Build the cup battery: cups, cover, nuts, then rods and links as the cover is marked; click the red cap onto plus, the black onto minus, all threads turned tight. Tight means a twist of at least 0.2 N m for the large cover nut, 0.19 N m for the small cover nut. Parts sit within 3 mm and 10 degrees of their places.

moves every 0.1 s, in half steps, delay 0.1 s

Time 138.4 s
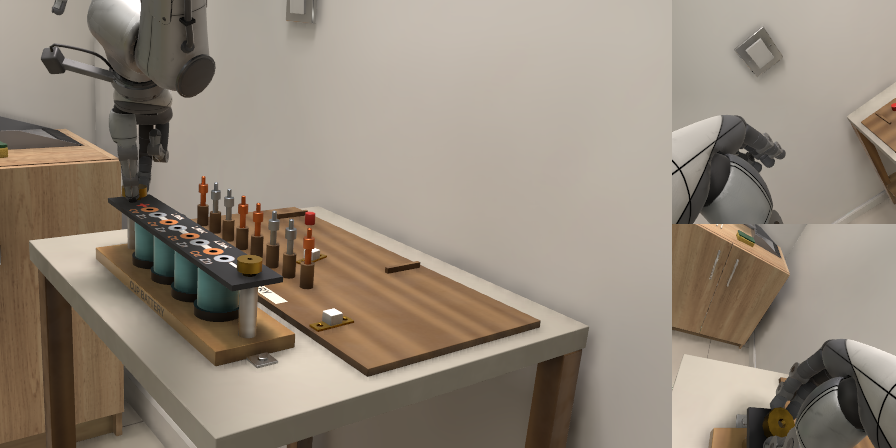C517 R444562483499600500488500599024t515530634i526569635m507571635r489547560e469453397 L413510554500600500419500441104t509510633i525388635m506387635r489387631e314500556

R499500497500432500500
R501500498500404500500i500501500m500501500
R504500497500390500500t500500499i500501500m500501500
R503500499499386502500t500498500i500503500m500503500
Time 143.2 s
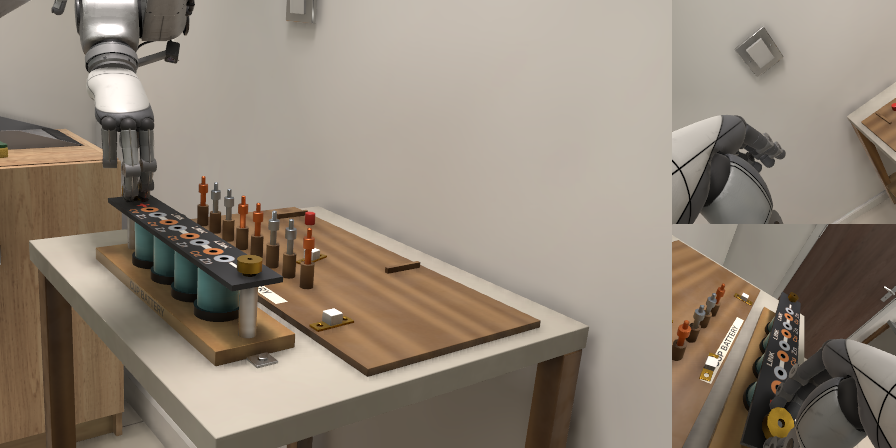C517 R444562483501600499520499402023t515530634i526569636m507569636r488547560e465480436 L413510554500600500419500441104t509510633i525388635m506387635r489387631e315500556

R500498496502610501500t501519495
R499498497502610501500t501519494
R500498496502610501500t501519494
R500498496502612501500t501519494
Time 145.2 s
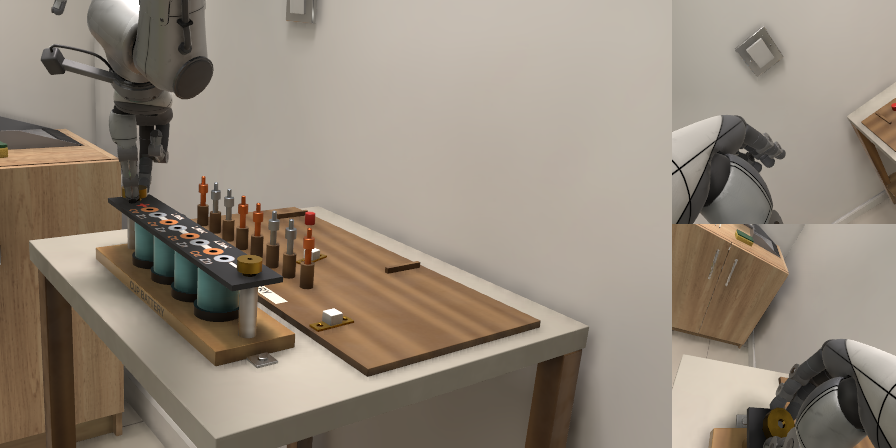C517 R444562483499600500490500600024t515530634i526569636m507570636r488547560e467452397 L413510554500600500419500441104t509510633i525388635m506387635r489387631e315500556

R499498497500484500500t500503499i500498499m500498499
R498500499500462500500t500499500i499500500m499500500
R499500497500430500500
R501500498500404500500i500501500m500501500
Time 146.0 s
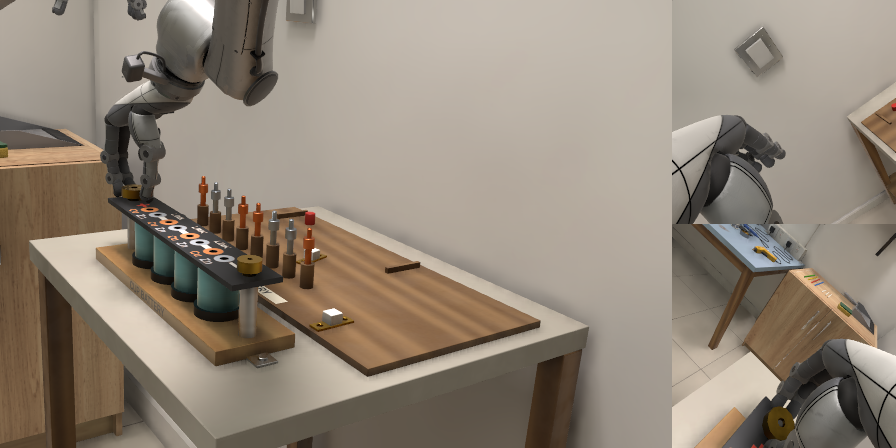C517 R444562483500600500414501550031t515526634i525573636m507573636r488547560e485475400 L413510554500600500419500441104t509510633i525388635m506387635r489387631e314500556

R499500497499386502500i500502499m500501499r501497507
R499500497499384502500t500501500i500499500r500498506e475540599
R496500498498384499500i500499500r500500505
R496498498498384499500r500500503
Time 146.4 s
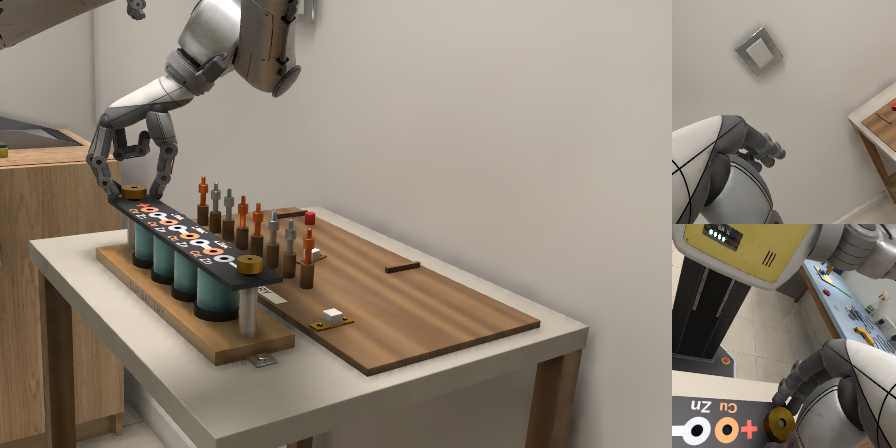C517 R445562483500600501404500473034t514526634i526576636m507576635r489543569e482483417 L413511554500600500419500441104t509510633i525388635m506387635r489387631e314500556

R497498496498384499500
R497498496498386499500e445506578
R497498496499386497500
R496498498499386497500
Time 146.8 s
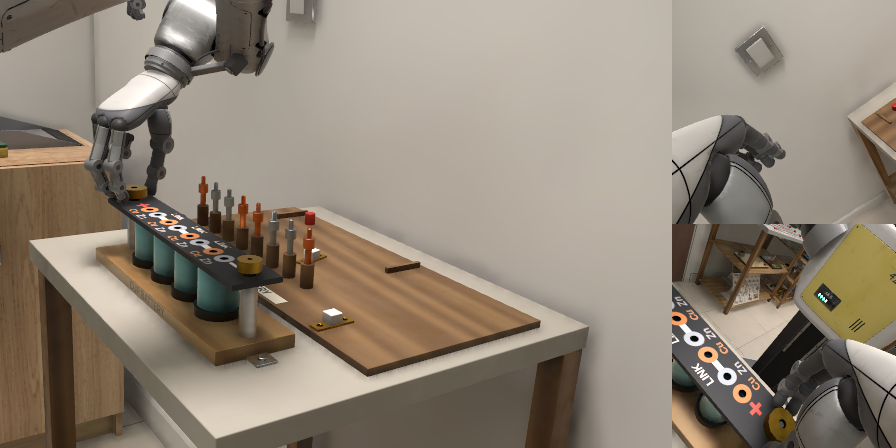C517 R444562483499600500453500412033t515526634i526575636m507576635r489543571e472484432 L413510554500600500419500441104t509510633i525388635m506387635r489387631e314500556

R497498496499384497500e450482540
R499498497499384497500
R499498497499384497500
R499498497499386497500e474464499
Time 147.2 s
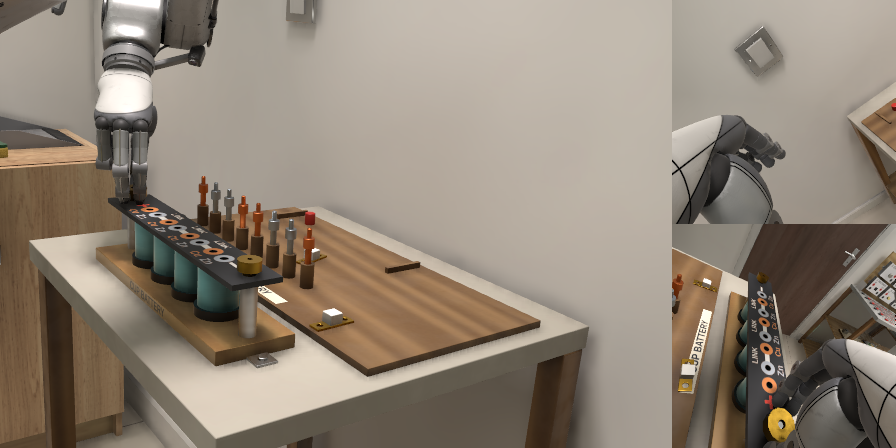C517 R444562483500600500530501405033t515526634i526575636m507576635r489543571e464480436 L413510554500600500419500441104t509510633i525388635m506387635r489387631e314500556

R499498497501384498500
R497496496500384500500
R497496496500384500500e507466463
R499498497501386498500
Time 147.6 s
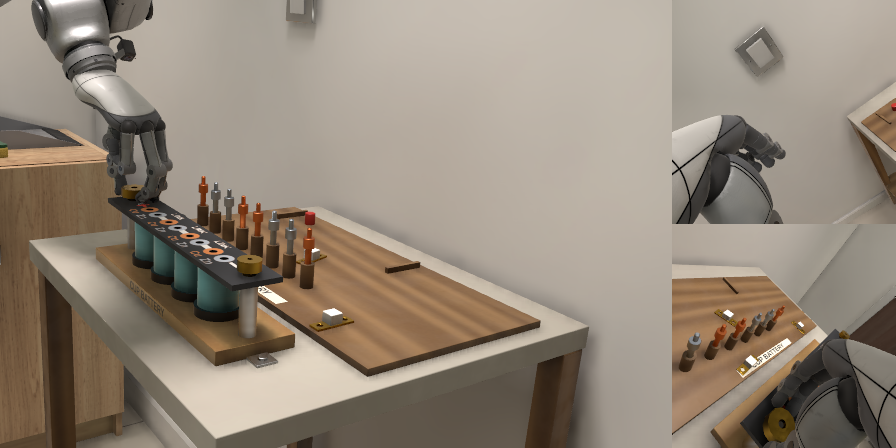C517 R444562483499600500590501457033t515526634i526575636m507576635r489543571e464472431 L413510554500600500419500441104t509510633i525388635m506387635r489387631e315500556

R499498497501388498500
R499498497500388500500
R499498497500388500500e559496420
R500498496502388501500t500502500i500497500m500499500
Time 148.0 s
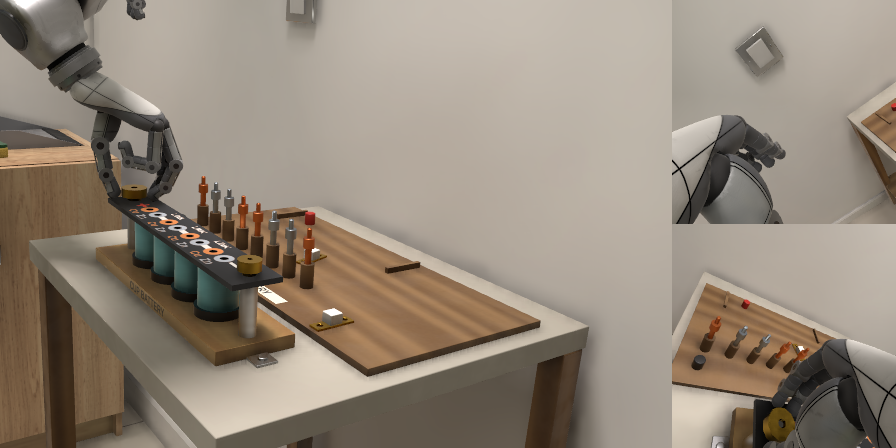C517 R444562484500600499594500535033t515526634i526575636m507576635r489543571e472469417 L413510554500600500419500441104t509510633i525388635m506387635r489387631e315500556

R500498496502398501500t501505500i500494500m500495500
R500498496502414501500i500494500e554524420
R499498497502448501500t500501500i500494500m500495500
Rt500500499i500499500m500495500
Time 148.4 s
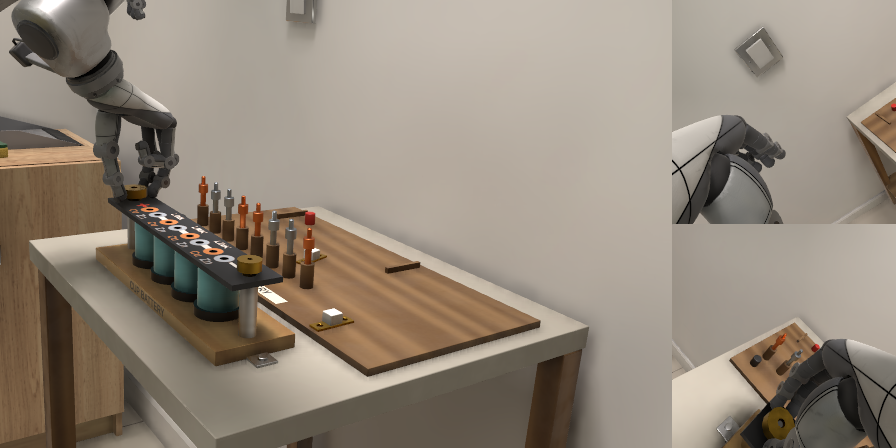C517 R444562483501600500552500585026t515528635i526571636m507571635r489543571e482472403 L413510554500600500419500441104t509510633i525388635m506387635r489387631e314500556

Rt500502499i499497499m500499500
R499498497t501510498i499494498m500498499r500500499
R499498497502506501500t502516497i499492498m499495498r500500497
R499498497502530501500t502517496i499492498m499494497
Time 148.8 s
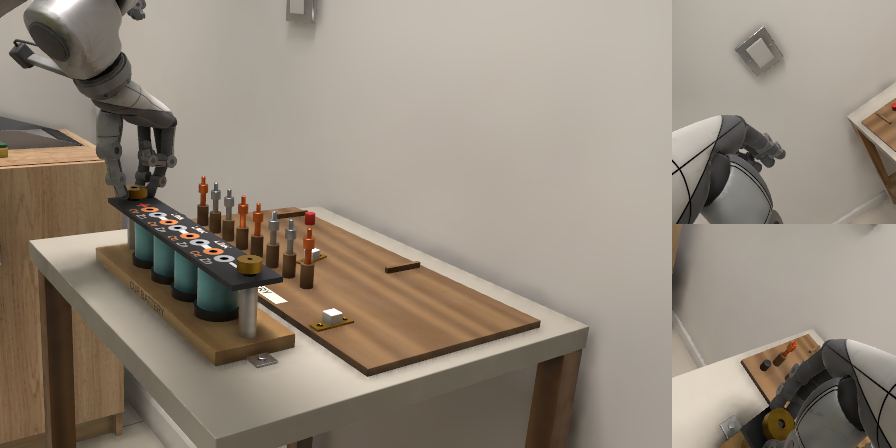C517 R444562483500600500549500587025t515529634i526569636m507570635r489543570e483472402 L413510554500600500419500441104t509510633i525388635m506387635r489387631e314500556

R499498497500562500500t501516496i499491497m500493497r500500497
R498498499499588502500t501517495i498490497r500500497e446480580
R498498499498604499500t501518495i498490497r500500497
R499498497498610499500t501518495r500501497
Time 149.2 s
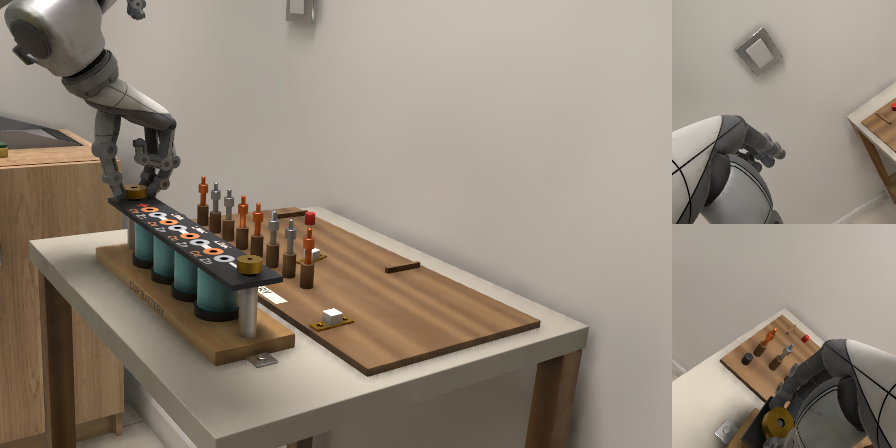C517 R444562483499600500583501556023t515530634i526569636m507569635r489543566e473469416 L413510554500600500419500441104t509510633i525388635m506387635r489387631e314500556

R499498497499612497500t501518495r500501497
R501498498501612498500t501518495r500501497
R501498498500612500500t501518495r500501497e462524564
R501498498500612500500t501518495
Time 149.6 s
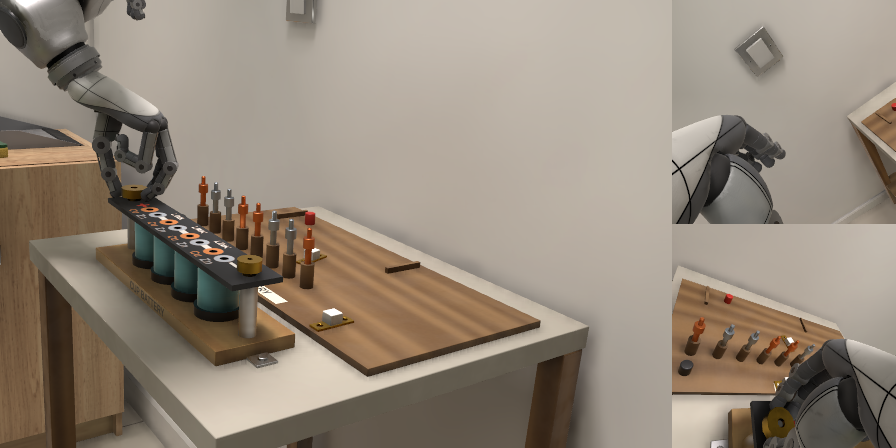C517 R444562483500600501598500482023t515530634i526569636m507569635r489545562e464472430 L413510554500600500419500441104t509510633i525388635m506387635r489387631e315500556

R499498497498612499500t501518495r500501499
R501498498498612499500t501518495r500502499
R501498498500614500500t501518495
R500498496500612500500t501518495m499493497e518538509
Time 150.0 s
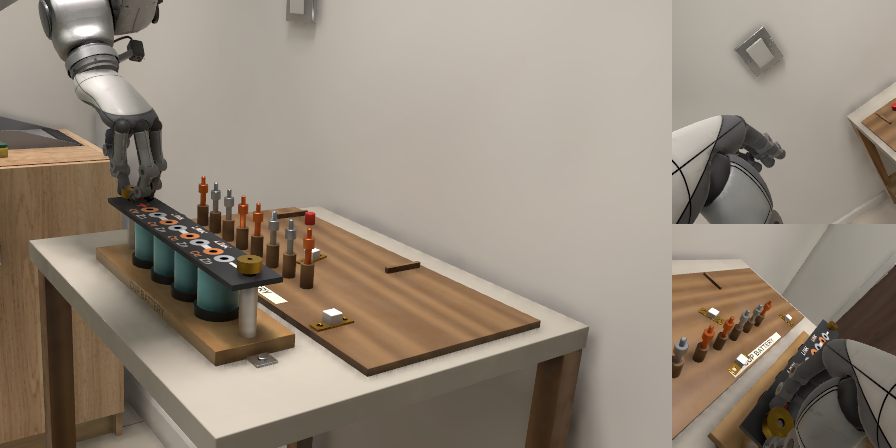C517 R444562483501600500557500418023t515530634i526569636m507570635r489547560e464479436 L413511554500600500419500441104t509510633i525388635m506387635r489387631e315500556

R500498496500612500500t501518495
R502498496499612502500t501518495
R502498496501612503500t501518495
R500498496502612501500t501518495e547516458
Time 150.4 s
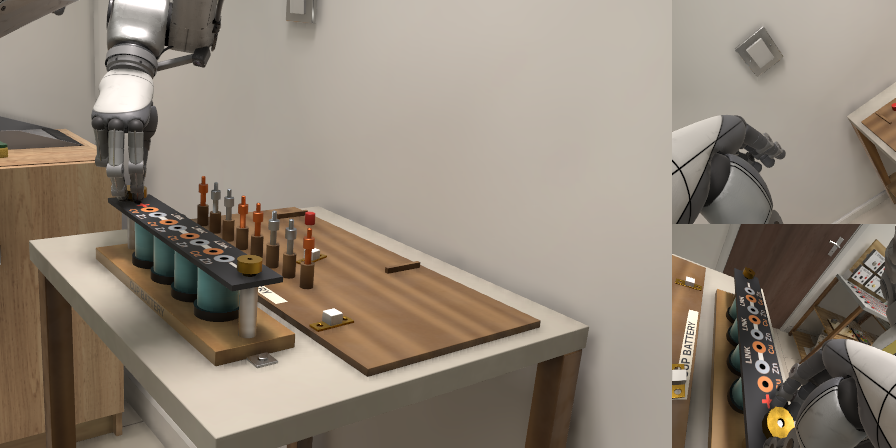C517 R444562484501600499482500402023t515530634i526569636m506569635r489547560e471485434 L413511554500600500419500441104t509510633i525388635m506387635r489387631e314500556

R500498496502612501500t501518495
R500496496502612501500t501518495
R500496496501612503500t501518495m500494498
R500496496501614503500t501518495e544486417
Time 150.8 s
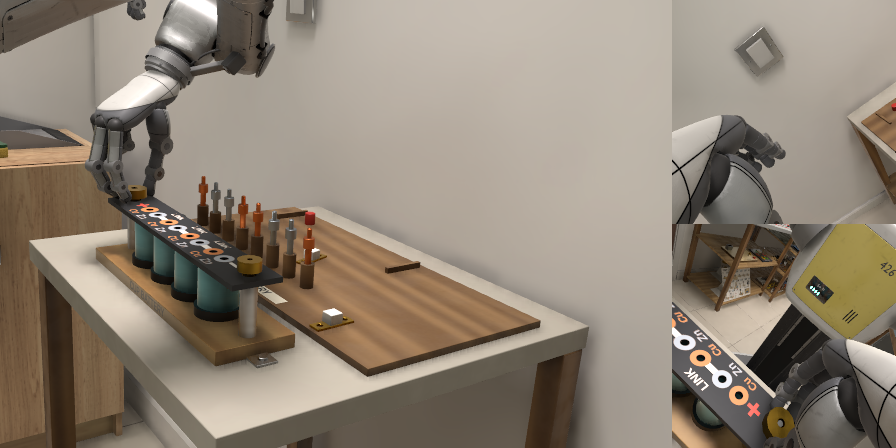C517 R444562483501600500418501443023t515530634i526569636m506569635r489547560e480485421 L413510554500600500419500441104t509510633i525388635m506387635r489387631e314500556

R500496496501614503500t501518495
R499496497502612501500t501518495m500493497
R500498500502612501500t500517495m500491497
R499498502504612502500t500517495i499493498
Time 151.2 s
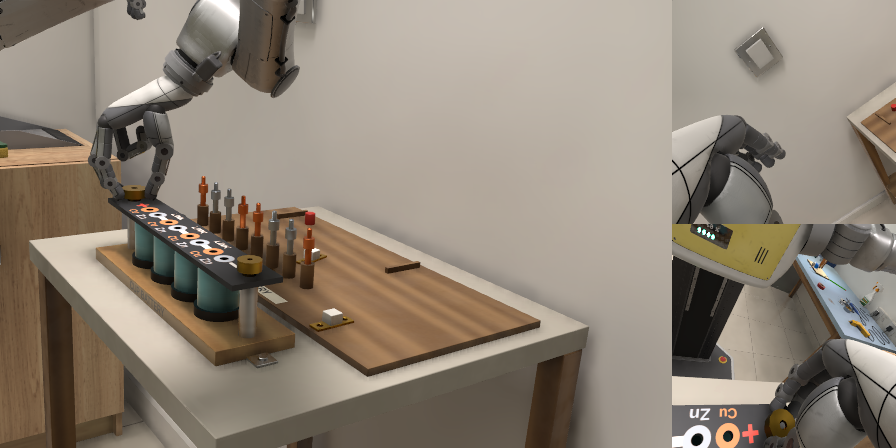C517 R444562483501600498402501518023t515530634i526567635m507571635r489547560e486479403 L413510554500600500419500441104t509510633i525388635m506387635r489387631e314500556

R500498500504612500500t500517495
R500496500503612499500t500518495
R499496497502610501500t500519495m499493497
R501496498503602499500t500515496i498494498m499493497
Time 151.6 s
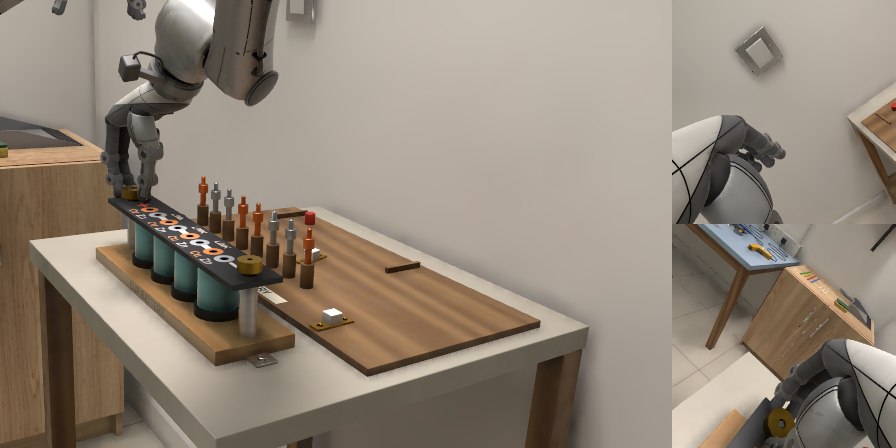C517 R444562483500600499443501582022t515530634i527567635m507571635r489547560e479464394 L413510554500600500419500441104t509510633i525388635m506387635r489387631e314500556

R503498499503586499500t500513497i498496499
R504498500501554498500t500515496m500491497
Rt500516495i498495498m500489496
R507498499501504498500t500516495i498493498
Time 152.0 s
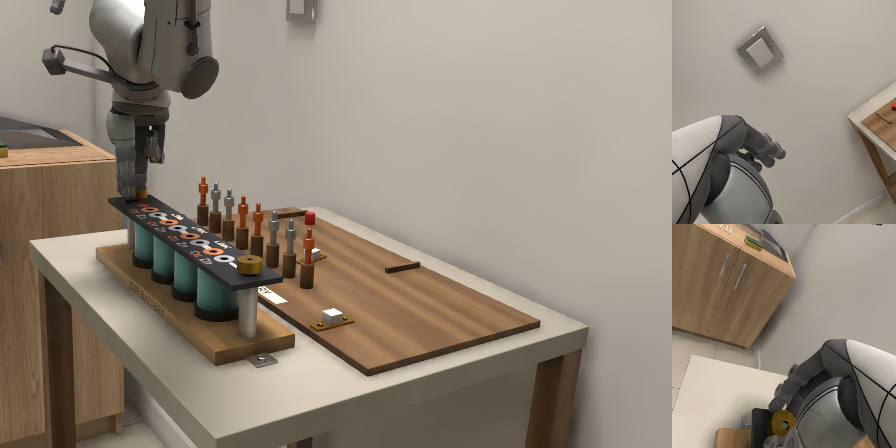C517 R443562483499600499490500599022t515531634i526567636m507571635r489547560e467452397 L412510554500600500419500441104t509510633i525388635m506387635r489387631e315500556

Rt500517495
R502498496500500500500t500516495
Rt500516495
Rt500515496
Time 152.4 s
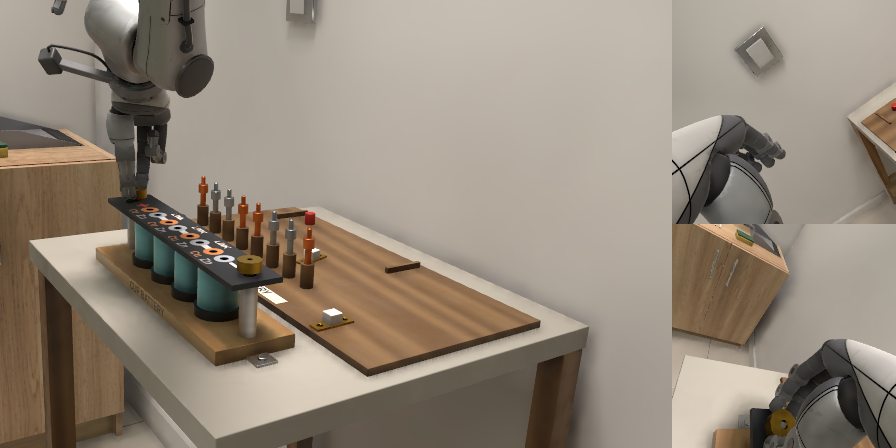C517 R443562483499600500491500600022t515532634i526568636m507572635r489547560e467452397 L413510554500600500419500441104t509510633i525388635m506387635r489387631e315500556

Rt500515496
R500498496500500500500t500515496
Rt499515496
Rt499515496m499489496
Rt499515496
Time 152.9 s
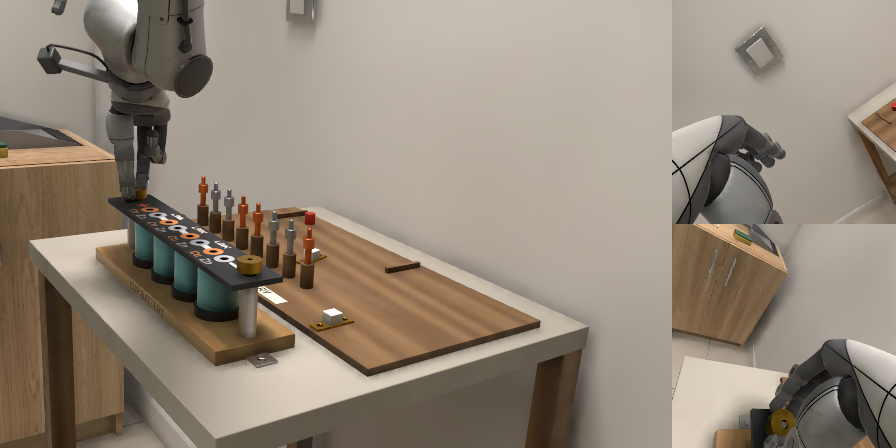C517 R443562483498600500492500600022t515532634i526568636m507572635r489547560e467452397 L413510554500600500419500441104t509510633i525388635m506387635r489387631e315500556

Rt499514496
R503498499501486498500t500507498i499496499m500495498
R504498500502470496500t500499500i501500500m501500500
R504498500501442498500i500501500m500501500
R504498500500410500500m500501500
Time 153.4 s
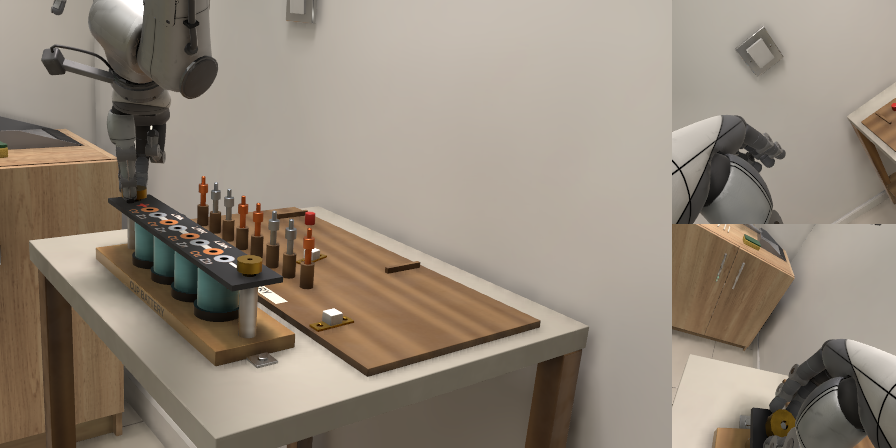C517 R443562483500600500479500598025t515529634i526569636m507573636r489547560e473457395 L413510554500600500419500441104t509510633i525388635m506387635r489387631e315500556

R504498500500390500500t500501500i499501500m500501500
R504500500500384500500t500500499i500501500m500502500
R501498498500384500500t500497500i500504500m500504500
R498498499499382502500m500502500
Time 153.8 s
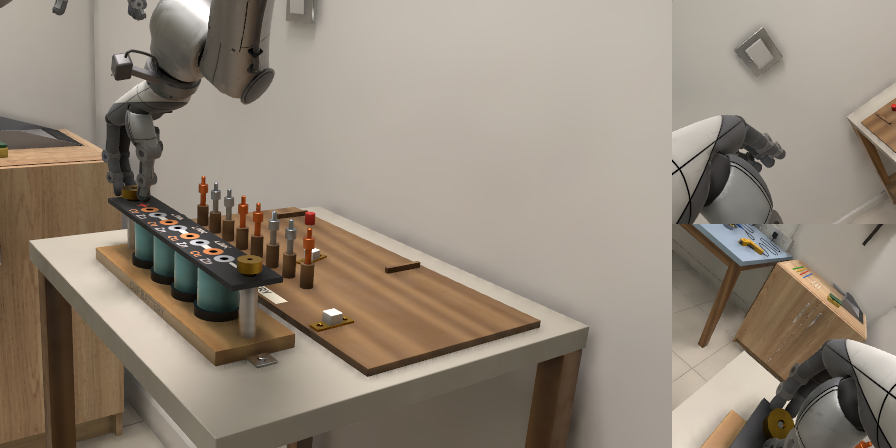C517 R444562483501600500419501558029t515528634i526571636m507575636r489547560e486476398 L413510554500600500419500441104t509510633i525388635m506387635r489387631e314500556

R501498498499382502500t500498500
R501500498499382502500t500499500i500503500m500499500r500498504
R501500498499384502500i500502500r500497507
R499498497500384500500i500501499r500497507e457526599
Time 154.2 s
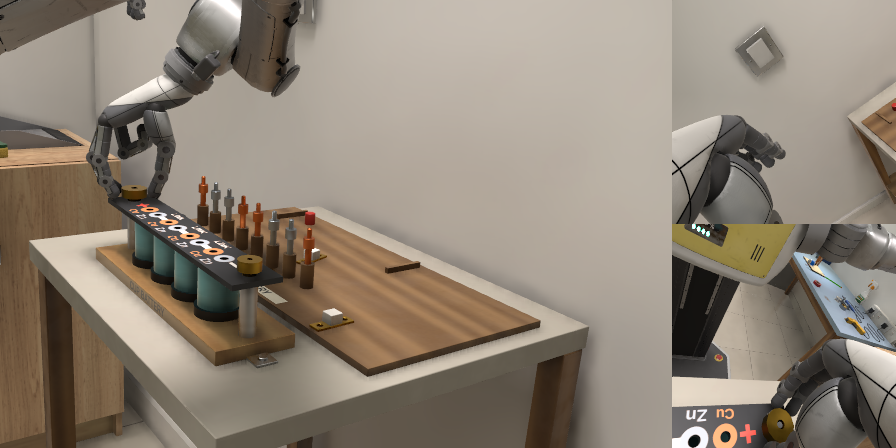C517 R444562483500600500402500481034t515526634i526575636m507576636r489546562e484486415 L413510554500600500419500441104t509510633i525388635m506387635r489387631e314500556

R499498497500384500500r500499506
R499498497498384499500r500500504
R499498497498384499500r500500503e443502572
R499498497498382499500
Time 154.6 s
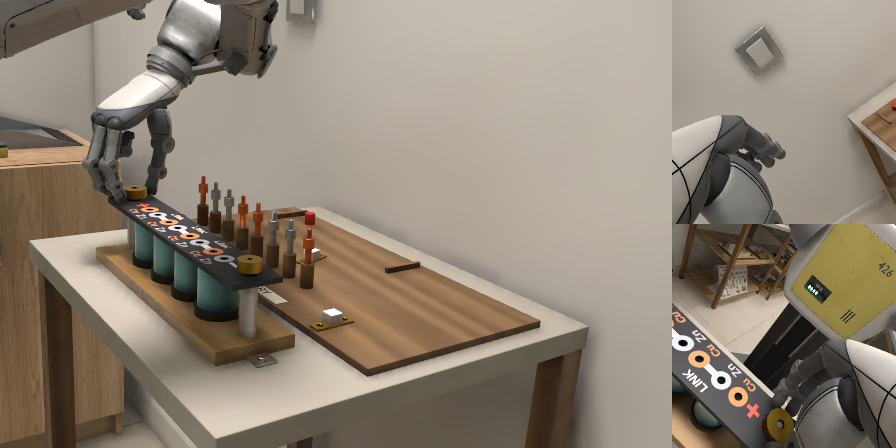C517 R444562483500600501445500417034t514526634i526576635m507575636r489544570e474487430 L413510554500600500419500441104t509510633i525388635m506387635r489387631e315500556

R499498497498382499500
R499496497499384497500e453474533
R499498497499384497500e447448519
R499496497498384499500e454442504
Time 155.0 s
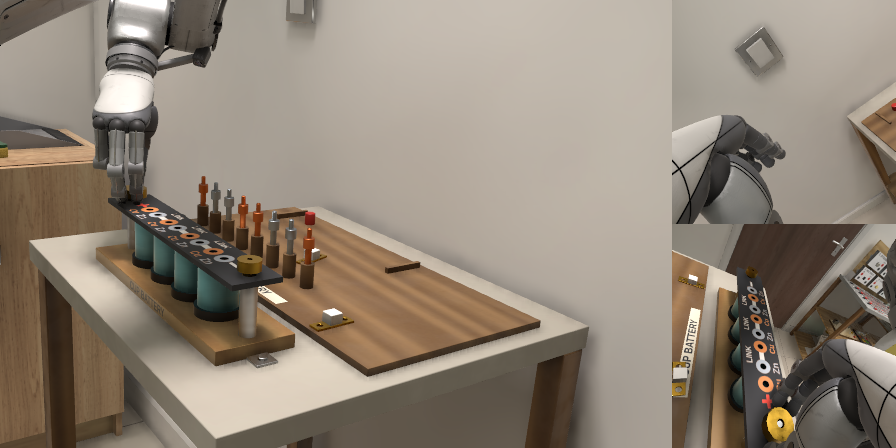C517 R444562483500600501522501402034t514526634i526576635m507575636r489544571e465480436 L413510554500600500419500441104t509510633i525388635m506387635r489387631e315500556

R500496496498384499500
R501496498498384499500
R503498499500384500500
R501498498500384500500
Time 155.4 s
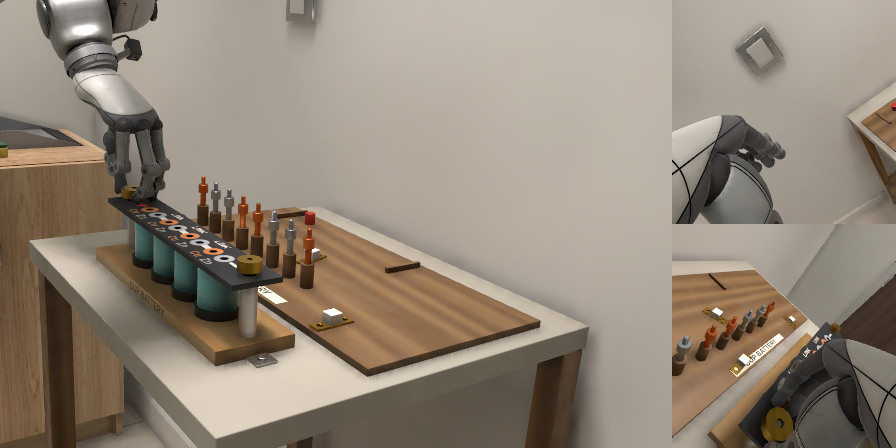C517 R444562483500600500586500449034t514526634i526576635m507575636r489544571e462472432 L413510554500600500419500441104t509510633i525388635m506387635r489387631e315500556

R499496497501386498500
R499496497501386498500
R499498497500386500500
R502498496500386500500i500501500m500499499
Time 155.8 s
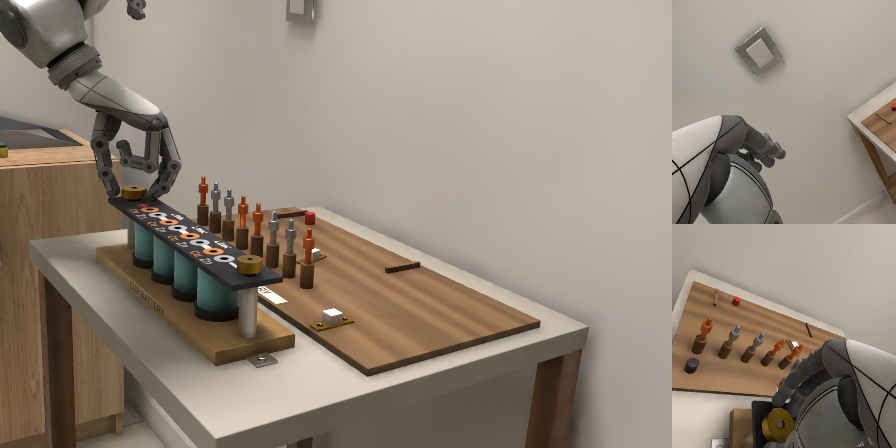C517 R444562483500600500596500528034t514526634i526576635m507575636r489544571e471469419 L413510554500600500419500441104t509510633i525388635m506387635r489387631e315500556

R502498496502394501500t501504500i500497500m500495499
R502498496502406501500t501505500i500496500m500495500e561526414
R501498498502434501500m500496500
R501498498502470501500t500499500i500496500m500499500
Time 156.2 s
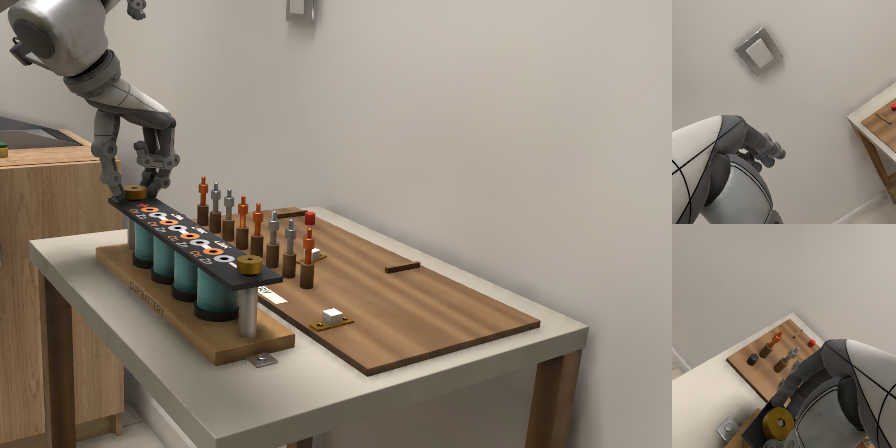C517 R444562483500600500555500584027t515529634i526573635m507571635r489544571e482472403 L413510554500600500419500441104t509510633i525388635m506387635r489387631e314500556

Ri500496500m500501500
Ri500496500
Rt501510498i499497499m500495499
Rt502524493i498491497m499488496r500500497
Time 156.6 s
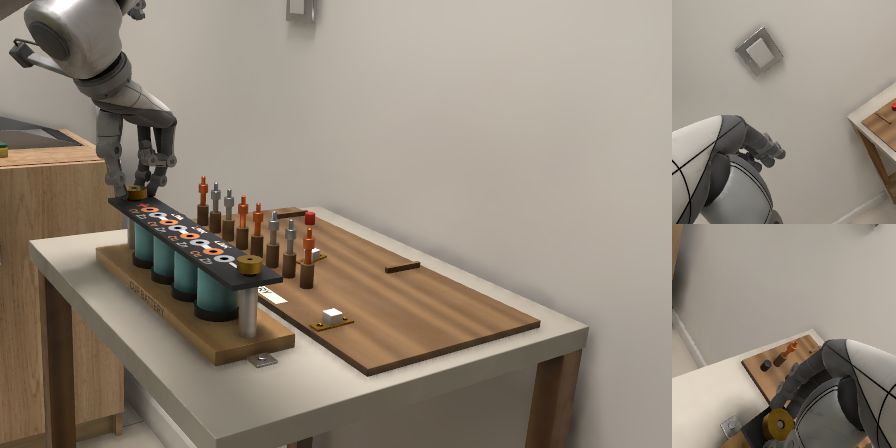C517 R444562484500600500549500587027t515527634i526570635m507572635r489544571e483473402 L413511554500600500419500441104t509510633i525388635m506387635r489387631e314500556

Rt503533488i498486495m499485494
R499498497500520500500t503532488i498485495m499485494r500500497
R499498497500550500500t503534486i497483494m500484493r500500497
R498498499500576500500t503535486r500500497
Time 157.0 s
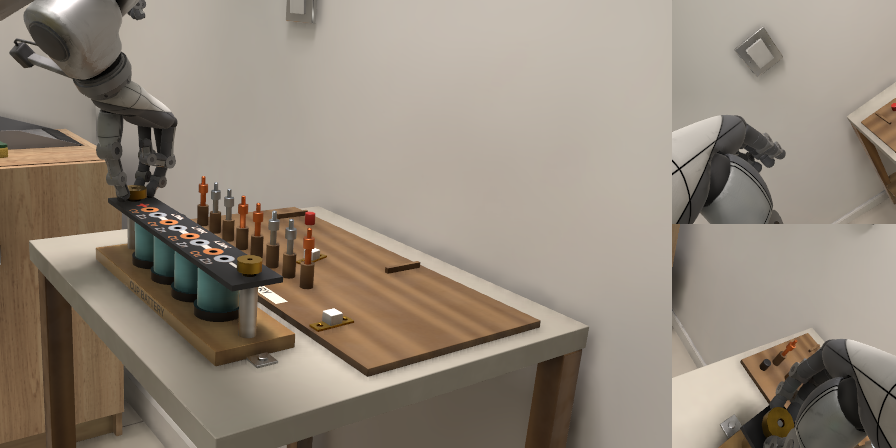C517 R444562483500600500556500583022t515531634i526569635m506569635r489544568e481472405 L413510554500600500419500441104t509510633i525388635m506387635r489387631e314500556

R498498499500590500500t503535485r500500497e446482580
R501498498498596499500t503535486m498482492r500501497
R503498493499598497500t503534486i497487495m498481491r500501497
R504498491499596497500t503534486m498479491r500501497
